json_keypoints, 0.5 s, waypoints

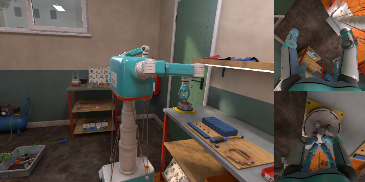R 483 -93 113, 0 0 -100, -59 -81 0, 16, tips 0 -15 123, 15 0 123, 0 14 123, -14 0 123. L 299 363 330, 0 0 -100, 0 -100 0, 126, tips 0 73 123, 73 0 123, 0 -73 123, -73 0 123. Base. Camera -366 -1096 482, 36 90 -24, 93 -36 3
{"right": {"points": [482.8, -93.7, 233.2, 493.3, -78.9, 113.2, 472.2, -107.6, 113.1], "thumb": [0.0, -14.8, 123.0], "index": [14.9, 0.0, 122.9], "middle": [0.0, 14.3, 122.9], "ring": [-14.2, 0.0, 123.0]}, "left": {"points": [299.4, 363.3, 449.9, 299.3, 290.1, 330.0, 299.5, 436.2, 329.9], "thumb": [0.0, 72.7, 123.1], "index": [72.8, 0.0, 123.1], "middle": [0.0, -72.8, 123.1], "ring": [-72.8, 0.0, 123.1]}, "base": [0.0, 0.0, 0.000]}

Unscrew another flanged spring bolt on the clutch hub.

{"right": {"points": [483.4, -87.1, 233.3, 501.3, -88.8, 113.3, 465.9, -84.8, 113.3], "index": [15.2, 0.0, 123.1], "middle": [0.0, 14.1, 122.9], "ring": [-14.1, 0.0, 123.0]}, "left": {"points": [299.0, 363.2, 450.0, 298.9, 290.1, 330.1, 299.1, 436.2, 330.0]}}
